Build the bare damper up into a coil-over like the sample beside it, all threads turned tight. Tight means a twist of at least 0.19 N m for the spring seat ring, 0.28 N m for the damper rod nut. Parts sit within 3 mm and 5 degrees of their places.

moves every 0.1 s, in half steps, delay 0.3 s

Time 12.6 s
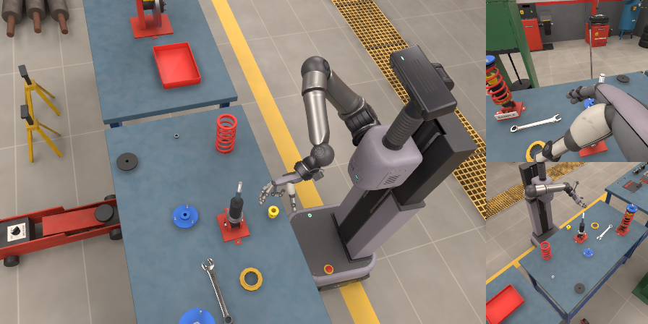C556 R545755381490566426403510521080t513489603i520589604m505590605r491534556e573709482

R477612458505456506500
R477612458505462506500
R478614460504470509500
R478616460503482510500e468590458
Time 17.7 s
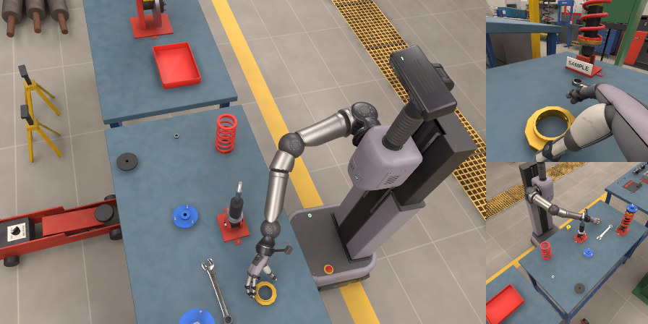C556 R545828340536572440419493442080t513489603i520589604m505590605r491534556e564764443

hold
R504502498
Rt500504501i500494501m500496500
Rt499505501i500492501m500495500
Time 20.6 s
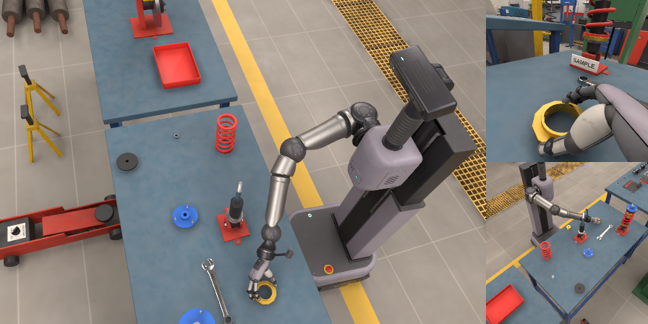C556 R546827339535572440418493443067t514499605i520573605m504584605r491535548e563763443

R498392568500538500500
R495386576500542500500
R490382579500544500500
R485378577500542500500e503412565
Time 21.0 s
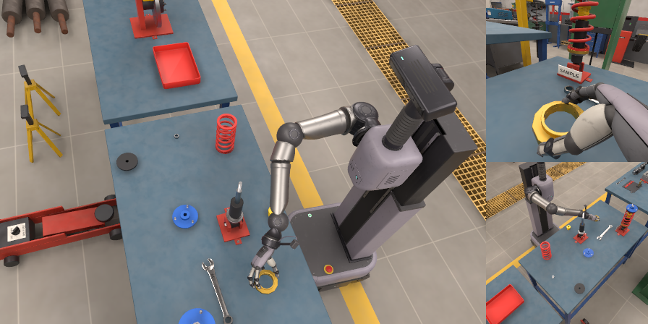C556 R545812347526572435410493456067t513499605i520573605m505584605r491536547e559751453

R479376571500540500500
R474374564500536500500
R466372557500534500500t502531498
R461370553500532500500
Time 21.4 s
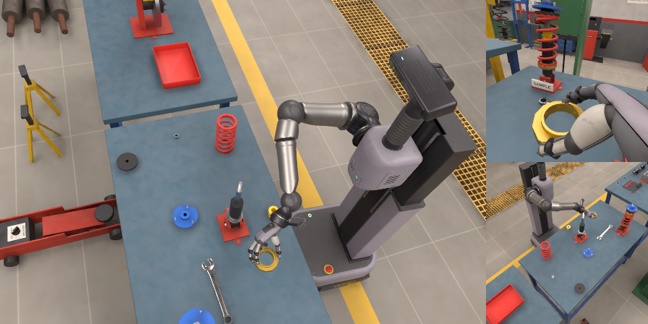C556 R542792360509572431402493480067t513499605i520573605m505584605r491536547e559736465

R458368550502532499500e535426539
R459370547502532499500e535436534
R459370547500532500500e534444532
R458376550501532502500e532450529
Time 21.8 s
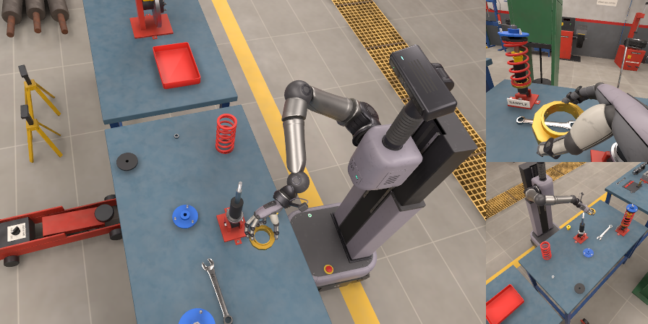C556 R537774368497571430400493497067t514499605i520573605m505584605r491536547e562725471

R458388559501532502500e530458530
R458410568500532500500
R460434578500532500500
R463458583500532500500
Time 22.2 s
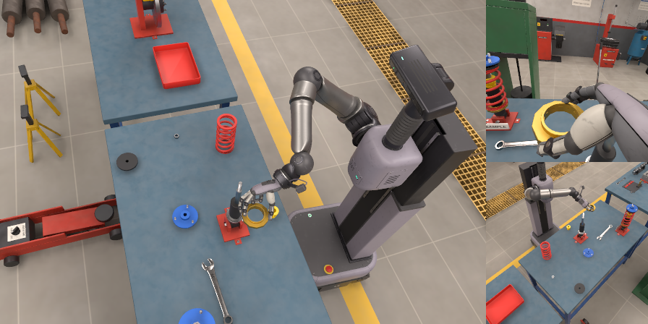C556 R528751378483572433402493517067t514499605i520573605m505584605r491536547e569714477

R467480581500530500500
R473498576500526500500
R479508562500520500500
R486510545501514502500
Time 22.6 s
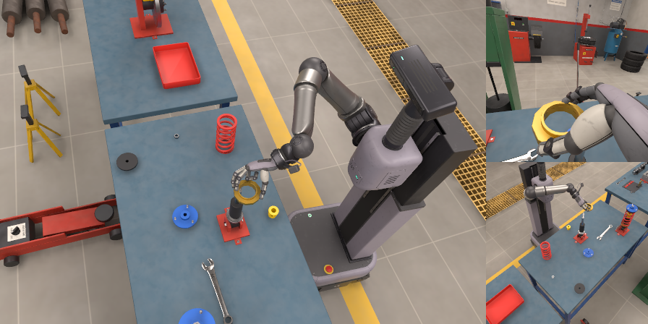C556 R521742391471572437407493535067t514499605i520573605m505584605r491536547e573710484

R493506526
Rt502531498i498487499
R499500503500502500500
R502498499
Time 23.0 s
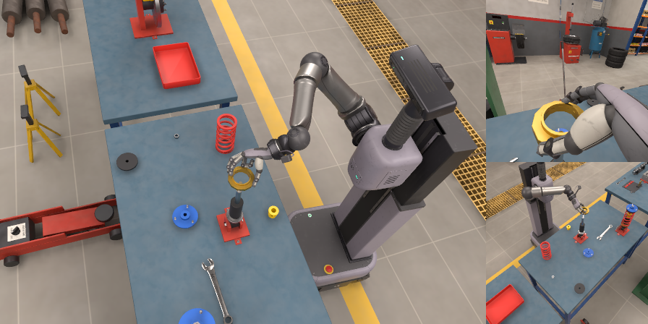C556 R518743400465572440410492544067t514499605i520573605m505584605r491536547e574711489

hold
hold
hold
hold
R503498496
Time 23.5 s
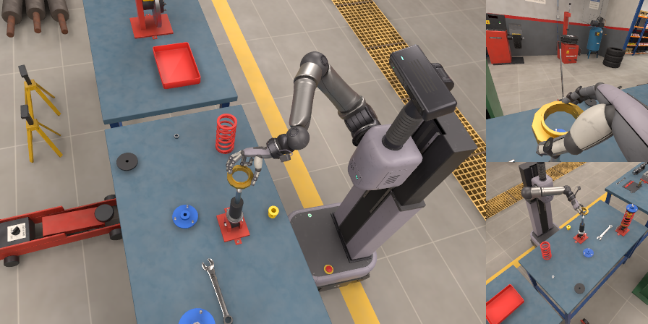C556 R517744401464572440411493544067t515499605i520573605m505584605r491536547e574711489

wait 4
R504502498
R503506496
R504520496
R505536493
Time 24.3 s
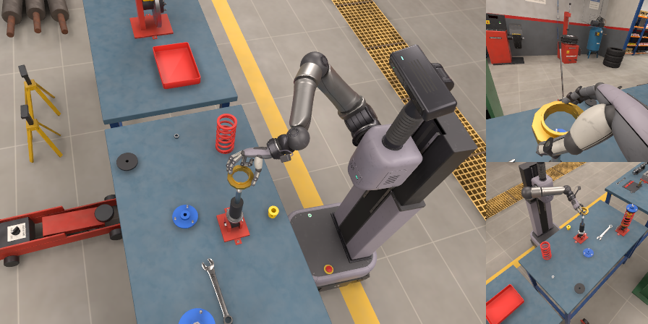C556 R518744401464572440411493544067t515499605i520573605m505584605r491536547e574711489

R506562495
R504584496
R503604496
R502612499e469542486
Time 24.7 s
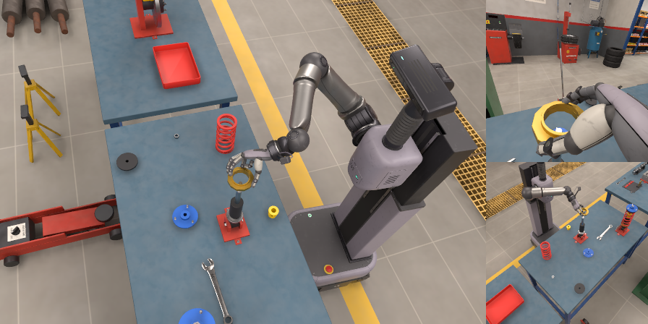C556 R518748400464572440411493544067t515499605i520573605m505584605r491536547e572712488

R502610499
R502598499
R504574498
R504550498
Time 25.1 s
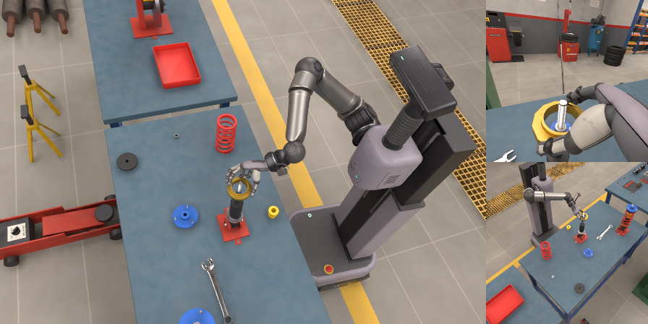C556 R518765400464572440411493544067t515499605i520573605m505584605r491536547e568718486

R504526500
R503510501
hold
hold
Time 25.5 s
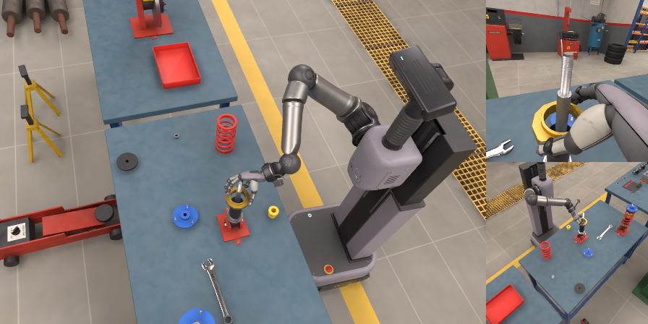C556 R518777399464572440411493544067t515499605i520573605m505584605r491536547e565722484

hold
hold
hold
R500496500t500531498m502481499
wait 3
R502500499
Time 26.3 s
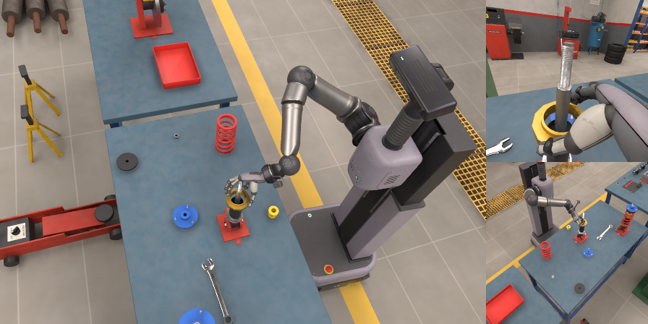C556 R518778400464572440411493544067t514499605i520573605m505584605r491536547e565722485

R504504498
R504516498
R505528497
R505546497
R504560498
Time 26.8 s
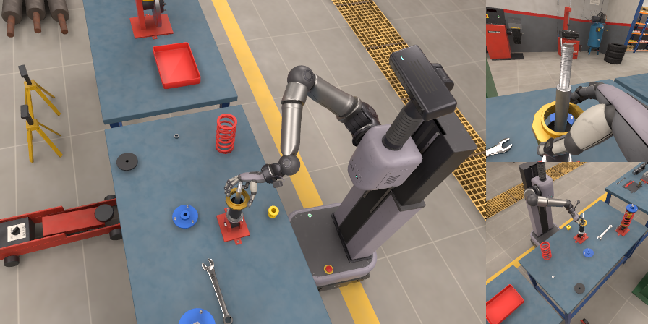C556 R518778400464572440411493544067t514499605i520573605m505584605r491536547e565722485

R502570499t502531498i497487499
R502576499
R502572499
R504566498e482542487
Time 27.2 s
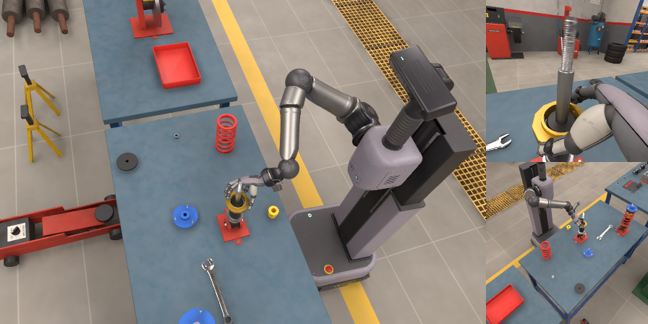C556 R519786400464572440411493544067t514499605i520573605m505584605r491536547e562727482

R502548499
R503534501
hold
hold
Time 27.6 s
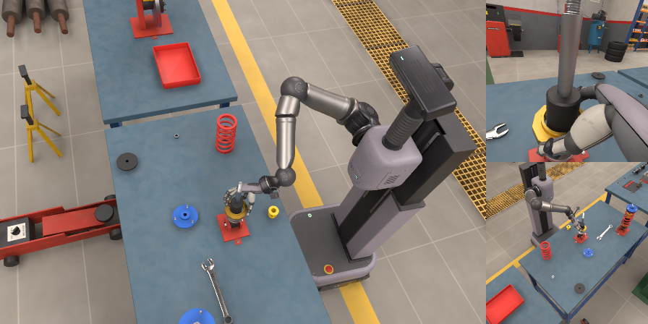C556 R518798399464572440411493544067t514499605i519573605m505584605r491536547e559733480

hold
R502498499
hold
hold
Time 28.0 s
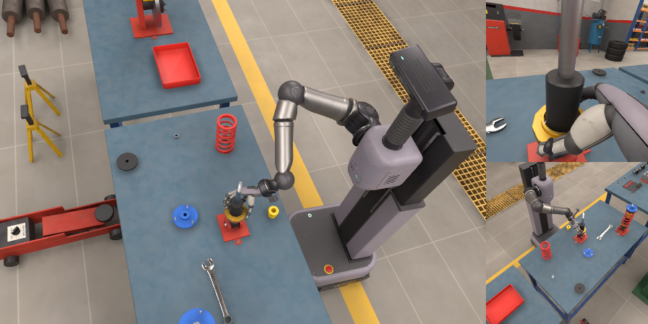C556 R518802400464572440411493544067t514499605i519573605m505584605r491536547e559735479

R502500499
R502504499
R502506499
R502508499
R502508499
R502510499
R502508499
hold
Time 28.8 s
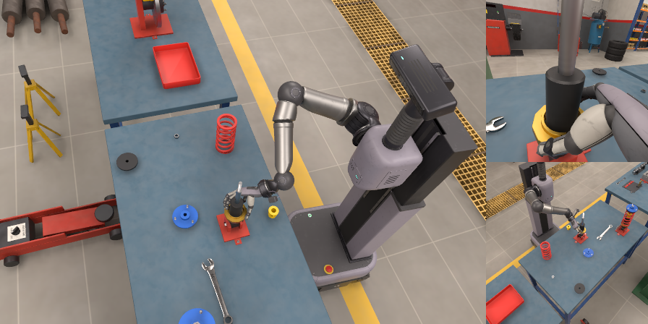C556 R518803400464572440411493544067t514499605i519573605m505584605r491536547e559736479

hold
R502498499
hold
hold
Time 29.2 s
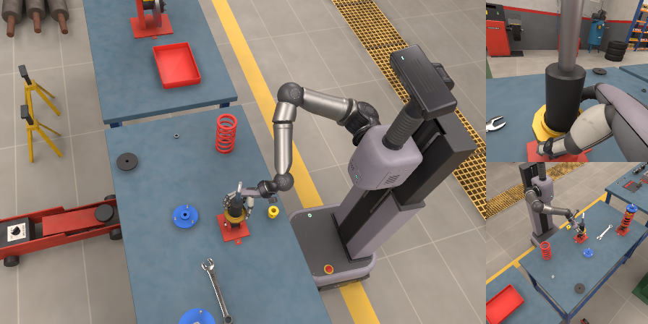C556 R518804400464571440411492544067t514499605i519573605m505584605r491536547e558736479

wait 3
R504498498t501517500i499493500m501489500
Rt500502500i500499500m500499500
Rt500499500i500501500m500501500
Rt500497500i500503500m500502500
Rt500497500i500503500m500503500
Rt500494499i500509500m500504500r500499502
Rt499494499i500510500r500499504
Rr500499504
Ri500506499r500499505
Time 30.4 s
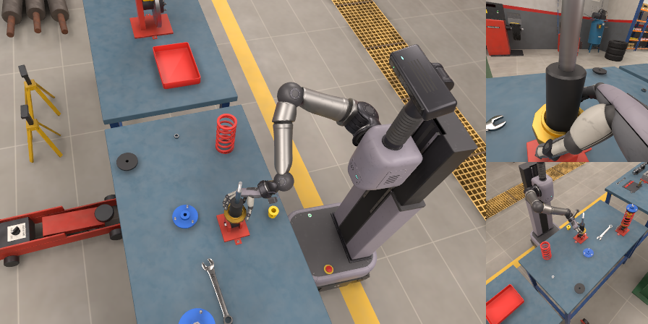C556 R519804400464572440411493544075t514495604i520577605m505588605r491536547e559736479

Rr500499504
Rt499500500r500499504
hold
R502494499500502500500
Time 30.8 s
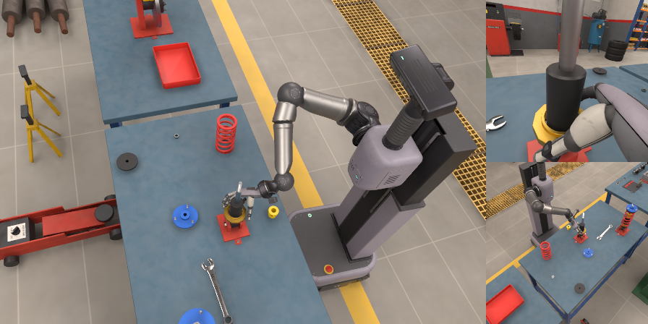C556 R519804400464572440411493544080t513490603i520587605m505590605r491535552e559736479

R501486502500504500500
R501480502500512500500
R499482503500522500500
R497486504500532500500
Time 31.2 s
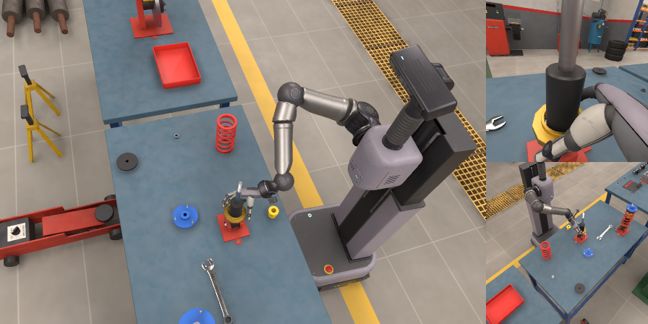C556 R518803400464572440411493545080t513489603i520588605m505590605r491534555e559736479

R496492504498538501500
R496496504498538501500
R496498504498532501500
R503498519500516500500
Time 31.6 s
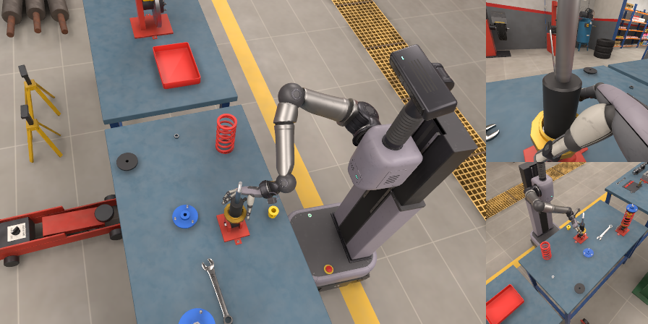C556 R518800401455572446419493558080t513489603i520588605m505590605r491534555e559735475

R511496550501492502500
R502494577501470502500
R468496589500456500500
R427498570500452500500
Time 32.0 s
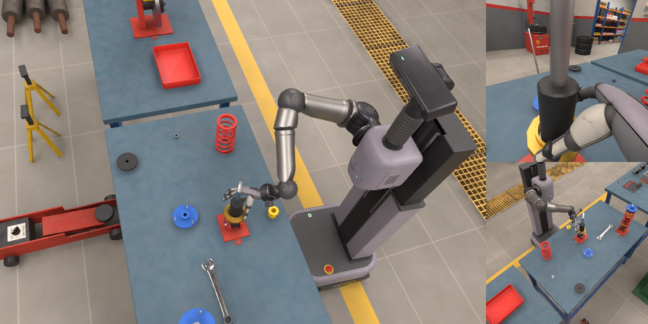C556 R517800404449571452426493567080t513489603i520588605m505590605r491534555e559735473

R391500523500452500500
R391504483500452500500
R418510460500452500500m500499501
R470512470500464500500e494522501
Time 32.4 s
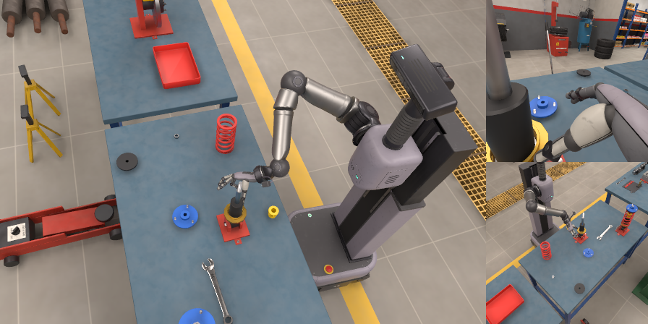C556 R509800415463571440412493547080t513489603i520588605m505590605r491534555e562733492

R522510500500494500500m500499500e501516520
R561506519500524500500e504506521
R582504517500542500500
R587504499500548500500
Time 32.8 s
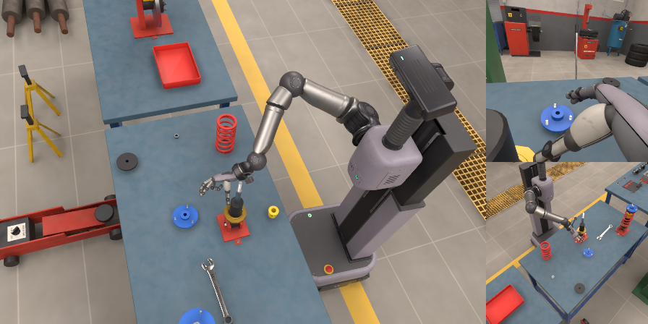C556 R500802411476571434404493527080t514490603i520588605m505589606r491534555e561736492

R581504475501548502500t496494498
R565506456503550501500t497493498
R547504446503550501500
R525504443503550501500
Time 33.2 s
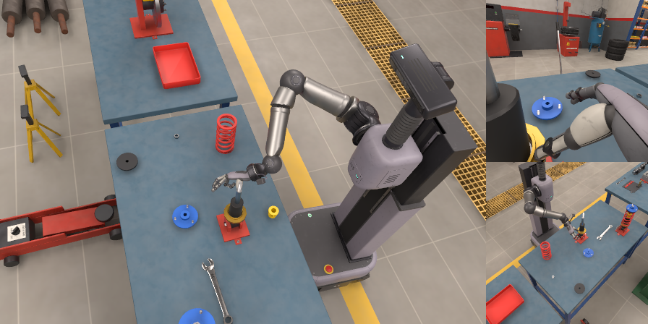C556 R510802414463571440412494547080t514493604i520588605m505589605r491534555e561736493

R504504445501550502500
R496500455501536502500
R500492469500506500500t498501500
R511486499502478499500
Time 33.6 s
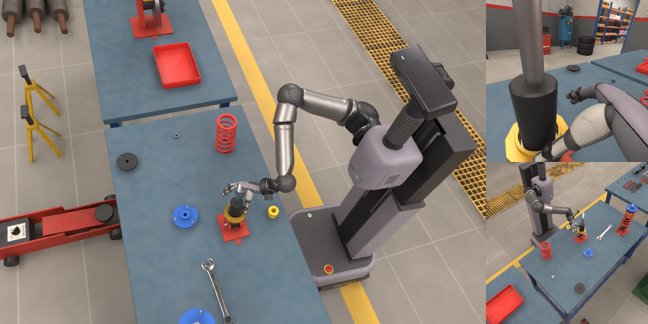C556 R516802406446571454430493572080t513487602i520588605m505589605r491534555e558737473

R520486541500460500500t499502501
R508490574501454502500t501502501
R470494588500452500500
R426498568500452500500
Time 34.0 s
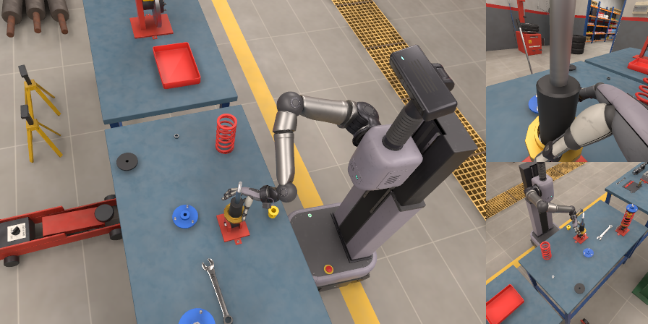C556 R516801403447571454430493571080t511487602i520588605m505589605r491534555e558738470

R393500522500452500500t501500500
R391504483500452500500e499518516
R421510461500452500500e492526497
R468512471500466500500e495522503
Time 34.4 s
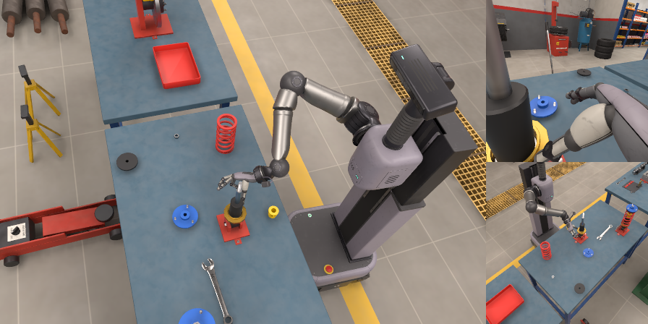C556 R508800415463571440412493546080t512489603i520588605m505589605r491534555e562734493

R522510500500494500500e502508513
R561504519500524500500e504500513
R582504517500542500500
R587502499500548500500t496497499
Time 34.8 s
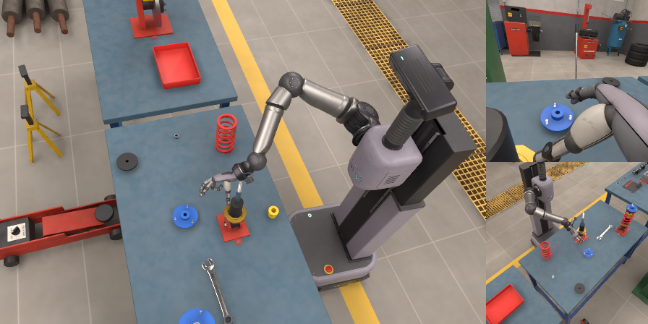C556 R500802411476571434404493527080t514490603i520588605m505589605r491534555e561737493

R580504476501548502500t496495498
R564504457501548502500t497495498
R545504446503550501500
R525504443503550501500t497497499
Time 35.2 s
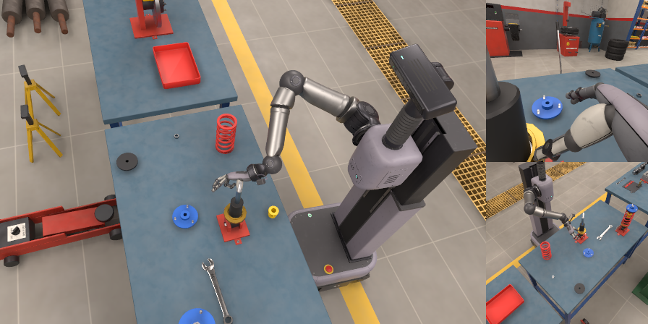C556 R512802413461571441414494550080t514491604i520588605m505589605r491534555e560737491

R504504445503550501500
R493504454501544502500
R494504470t498501500
R499504485500514500500t498502500
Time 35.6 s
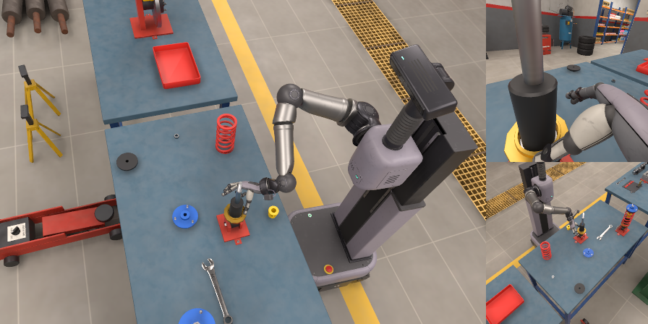C556 R516802406446571454430493571080t513487602i520588605m505589605r491534555e558739474

hold
Rt498502500
Rt499502501
R503500496
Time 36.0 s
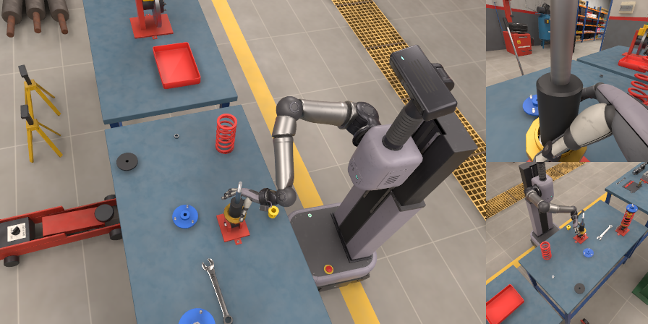C556 R515802403441571461439493579080t512488602i520588605m505589605r491534555e558741467

R505494497502486499500t499502501
R509488500503472501500
R516486528501458502500
R521486561501454502500e510472618
R493490584500452500500t501499500e517482643
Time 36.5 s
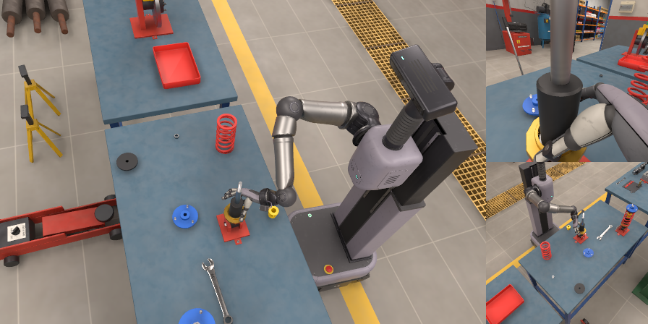C556 R515802402442571460438493579080t512489603i520588605m505589605r491534555e558740467

R451496585499452498500
R405500547500452500500
R385504501500452500500
R403508468500452500500
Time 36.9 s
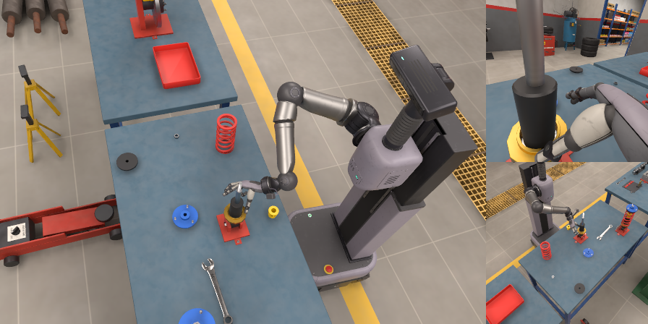C556 R518800409453571448421492561080t511490603i520588605m505589605r491534555e559736483

R440512460500456500500
R496510484500480500500
R544506512500510500500
R574504519500534500500
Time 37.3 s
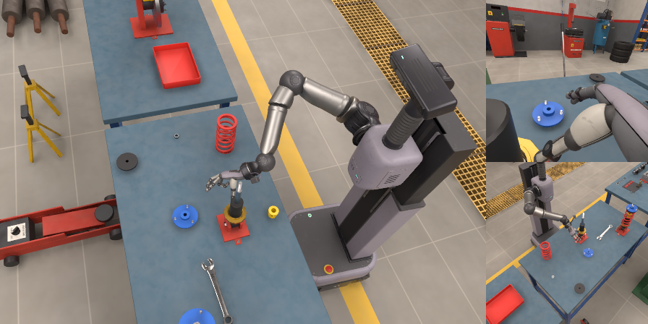C556 R500801412472571436406493533080t512489603i520588605m505589605r491534555e561738493

R586502511500546500500e496504488
R583502488500548500500t497496498
R574504465501550502500t497495498
R555504453501550502500t497495498
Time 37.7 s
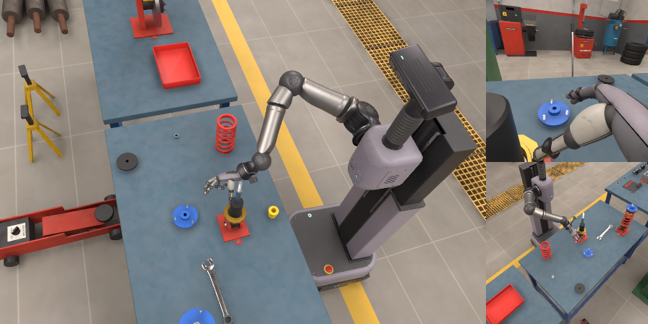C556 R504802413471571436406493535080t515493605i520588605m505589605r491534555e561737495

R537502444501550502500
R514502444503550501500
R498502447502546499500
R497496462500522500500t499500500
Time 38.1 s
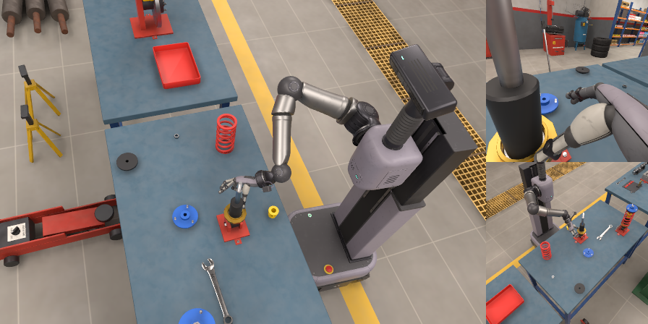C556 R516802410453571447421493561080t512489603i520588605m505589605r491534555e558739481

R504490480500492500500t499501500
R515486522501466502500t500502500
R519486560501456502500t501502501
R491490585500452500500
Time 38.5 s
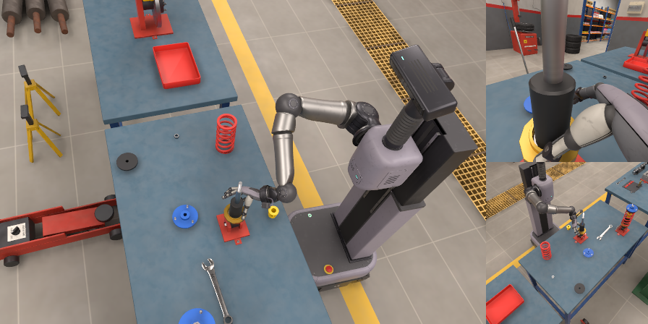C556 R516802402443571458435493576080t512487602i520588605m505589605r491534555e557741470

R451496585500452500500
R407500546500452500500e520506595
R385504501500452500500e506516539
R402508468500452500500
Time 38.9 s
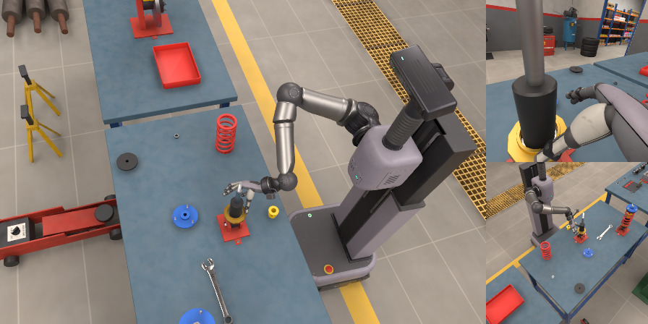C556 R517801409453571448421493561080t512489603i520588605m505589605r491534555e559737483

R440512460500454500500
R498512483500480500500
R544506512500510500500
R574504519500534500500
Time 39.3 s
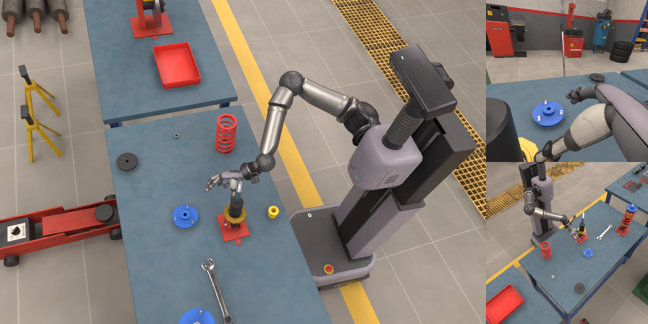C556 R501801413469571437407493537080t513489603i520588605m505589605r491534555e561738494

R586502511500546500500
R583502488500548500500t496496498
R573504466501550502500t497495498e479508426
R555504453501550502500t497495498e477516400
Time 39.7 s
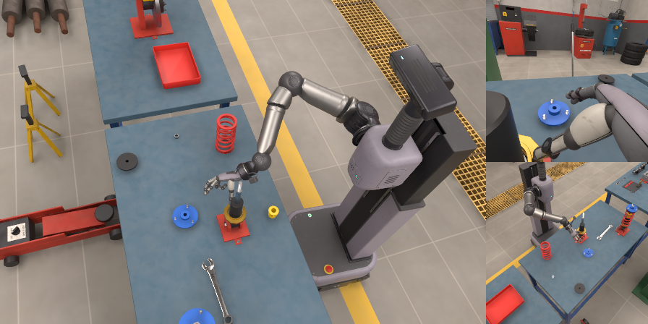C556 R506803414469571437408493537080t515493605i520588605m505589605r491534555e561739495

R537504444503550501500e480522387
R514504444503550501500
R498502447502546499500
R497496462500522500500t498500500
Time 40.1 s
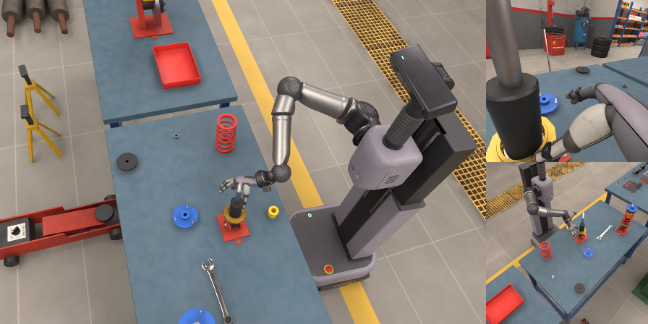C556 R516803410453571447421493561080t513489603i520588605m505589605r491534555e558740482

R504488480500492500500t498501500
R515486522501468502500t499502500
R520486562501456502500t500502501
R491492585500452500500t502502501
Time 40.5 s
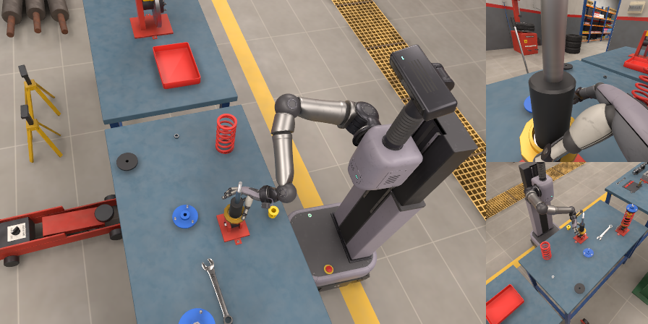C556 R516803403443571458436493576080t512487602i520588605m505589605r491534555e557743470

R451496585500452500500
R407500546500452500500
R385502501500452500500
R403508468500452500500
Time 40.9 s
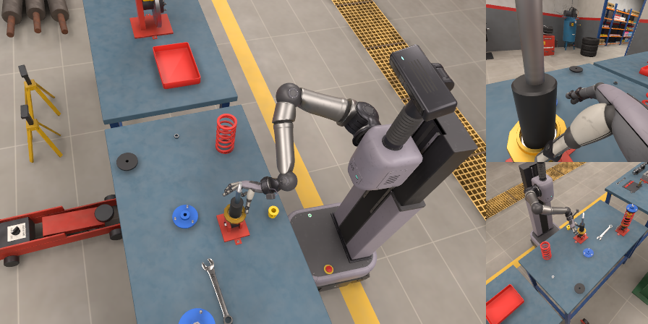C556 R517801409453571448421493561080t511489603i520588605m505589605r491534555e558739484

R440512460500454500500
R496512484500480500500e497516504
R543506510500510500500e504512521
R574504519500536500500
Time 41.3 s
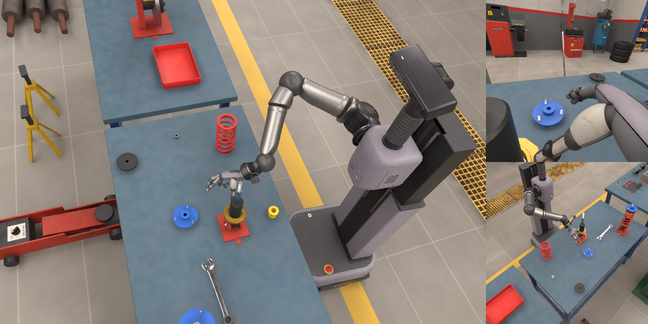C556 R500802412472571436406493534080t513489603i520588605m505589605r491534556e561739494

R586502511500546500500
R583502488500548500500t497496498
R573504468501548502500t498495498
R555502453501550502500t498495498
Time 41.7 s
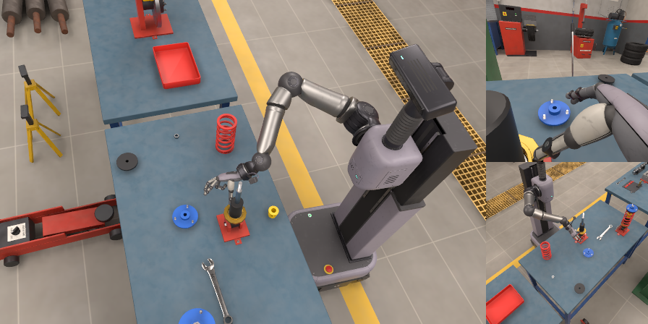C556 R504803413471571436406493535080t515493604i520588605m505589605r491534555e561741496

R536502446501550502500
R514502444501550502500
R497502448500548500500
R493502463500536500500t500501500
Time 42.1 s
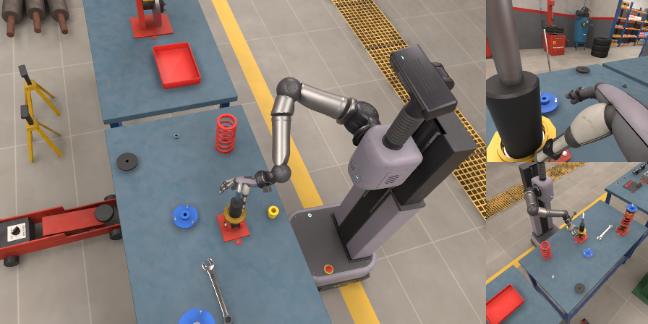C556 R516803410453571447421493561080t513489603i520588605m505589605r491534555e558741482

R495500480
Rt500502501
Rt500503501
hold
